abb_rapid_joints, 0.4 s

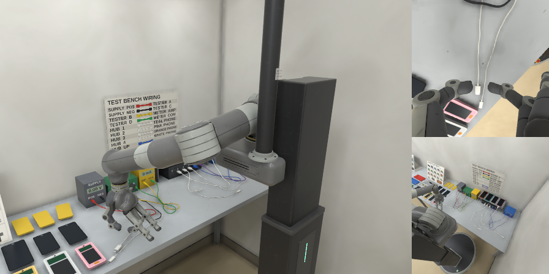R joints -106 91 -67 101 -62 -81 -4, 345 441 53, -1 -2 -100, -85 -52 2, 29, tips 0 -27 158, 30 125 157, 0 25 160, -30 124 157. Torso joints 879. Base. Camera -559 854 721, 71 -64 -30, -67 -74 1
MoveAbsJ [-106.0,91.2,-67.3,100.7,-62.1,-81.2,-4.0], vmax, fine, tool0;
g_MoveTo 28.5;
Set_thumb [0.0,-27.1,157.6];
Set_index [30.3,124.6,157.0];
Set_middle [0.0,24.8,159.9];
Set_ring [-30.3,124.4,157.3];
Set_torso [878.7];
Set_base [0.0,0.0,0.0];

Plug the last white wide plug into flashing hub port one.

MoveAbsJ [-106.0,88.6,-65.2,98.4,-66.7,-77.9,-4.2], vmax, fine, tool0;
g_MoveTo 28.8;
Set_thumb [0.0,-27.7,157.9];
Set_index [30.3,124.9,156.7];
Set_middle [0.0,25.1,159.9];
Set_ring [-30.3,124.7,157.0];
Set_torso [871.6];
Set_base [0.1,0.0,0.0];
